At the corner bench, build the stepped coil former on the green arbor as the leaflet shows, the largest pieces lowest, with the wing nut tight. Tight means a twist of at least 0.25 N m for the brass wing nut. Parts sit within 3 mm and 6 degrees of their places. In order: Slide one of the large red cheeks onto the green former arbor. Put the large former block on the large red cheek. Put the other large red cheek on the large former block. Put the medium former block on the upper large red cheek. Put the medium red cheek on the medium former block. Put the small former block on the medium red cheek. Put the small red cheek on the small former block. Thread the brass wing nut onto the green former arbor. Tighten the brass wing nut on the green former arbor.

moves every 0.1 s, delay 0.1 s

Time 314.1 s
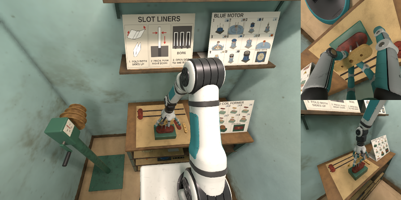C549 R531706375500600500492500600030t500476646i589471645m513518646r488519646l406470643e537556321

R501499499l502501501
hold
Rm497486494l503501501
R501501498499501500500
R501502497
R501502497
R501503498
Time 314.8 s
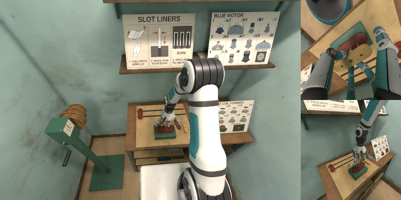C549 R531707375500600499493501600030t500476646i589471645m513518646r487518646l410471645e537557322

R501504499
R501504499
R501504499500500501500
R501505499m497486493r502487494l501500501
R501505499
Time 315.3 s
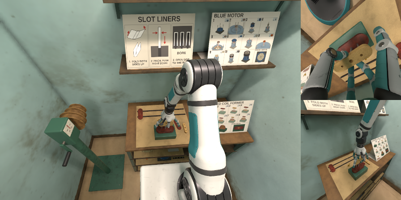C549 R531709374500600499493501600030t500476646i589471645m513518646r487518646l410471645e537558323

R501505499
R501504499
R501504499
R501505499t500517491m498486494r502487494
R501505499
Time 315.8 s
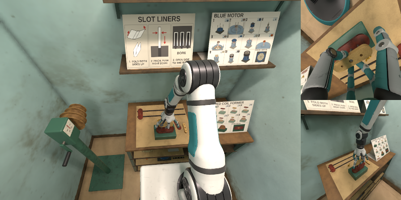C549 R531712374500600499493501600030t500476646i589471645m513518646r487518646l411471645e537560325

R501505499
R501505499
R501505499
R501503499
hold
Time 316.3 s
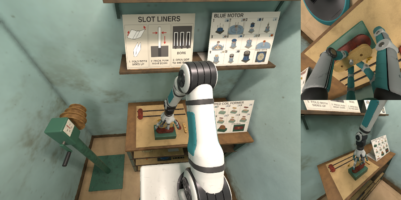C549 R531716375500600499493501600030t500475647i589471645m513518646r487518646l411471645e536563327

Rm499486494r501487494
hold
hold
R501506499
R501513499
R501518499
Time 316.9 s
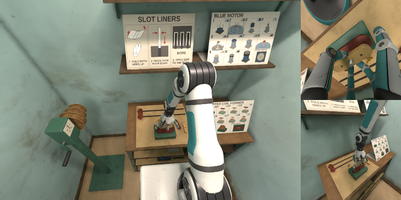C549 R531719375500600499493501600030t500475647i589471645m513517646r487518645l411471645e536565329

R501517499
R501514499t500518491m499486494r500487495
R501510498
R501505499
hold
